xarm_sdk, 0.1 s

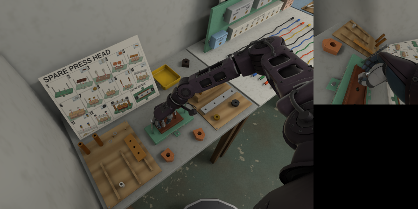R 413 -309 45, 1 -1 -100, 73 68 0, 23, tips 13 21 105, 20 57 105, 5 57 105, -8 33 55, -18 33 50. Base. Camera 248 50 741, 27 -51 -81, -92 -39 -6
arm.set_servo_cartesian([413.4, -308.7, 45.4, 179.9, 1.0, 133.2])
arm.set_gripper_position(244)
arm.move_thumb(12.7, 21.5, 104.6)
arm.move_index(20.1, 57.3, 105.1)
arm.move_middle(5.5, 57.2, 105.2)
arm.move_ring(-7.9, 33.4, 55.3)
arm.move_little(-18.2, 32.7, 50.2)
base.move(0.0, 0.0, 0.0)

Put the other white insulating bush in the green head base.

arm.set_servo_cartesian([413.3, -308.6, 62.2, 179.9, 1.0, 133.2])
arm.set_gripper_position(282)
arm.move_thumb(12.7, 19.5, 104.6)
arm.move_index(20.1, 59.2, 105.1)
arm.move_middle(5.5, 59.1, 105.2)
arm.move_ring(-7.9, 33.4, 55.4)
arm.move_little(-18.1, 32.7, 50.4)
base.move(0.1, 0.1, 0.0)
